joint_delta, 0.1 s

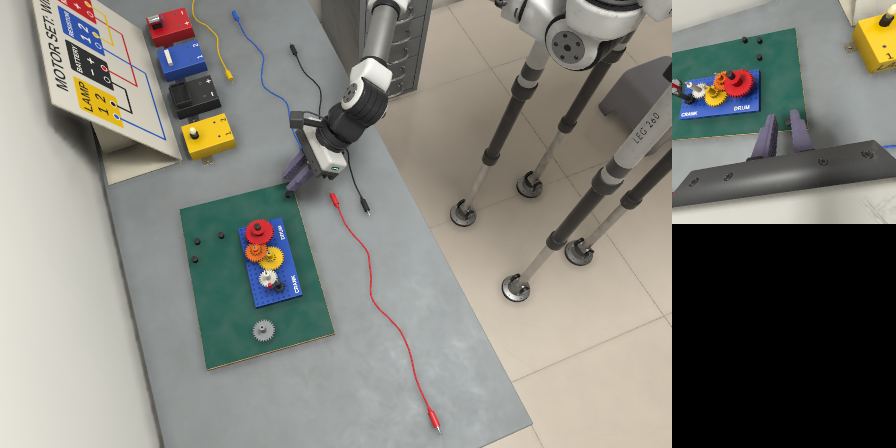R joints 74 89 -99 124 -136 62 68, 782 -98 868, 69 -6 -73, -9 -100 0, 19. Torso joints 606. Base. Camera 938 431 1756, -19 -40 -89, -89 46 -2

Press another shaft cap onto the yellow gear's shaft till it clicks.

R500484483496476496504500 B500500500
